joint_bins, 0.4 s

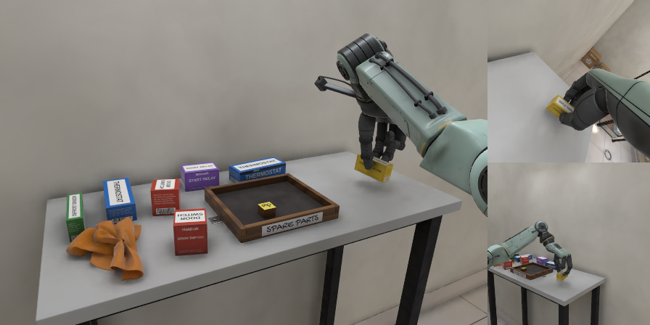R joints 25 14 101 -37 -99 61, 502 -328 70, 0 -3 -100, -13 -99 3, 21, tips 20 36 149, 30 76 150, 8 75 150, -13 49 74. Torso joints 706. Camera 186 427 339, 65 -67 -35, -71 -70 1

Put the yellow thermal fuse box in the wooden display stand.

108 109 161 144 133 94 13 128 128 128 128 128 128 128 128 128 128 129 126 128
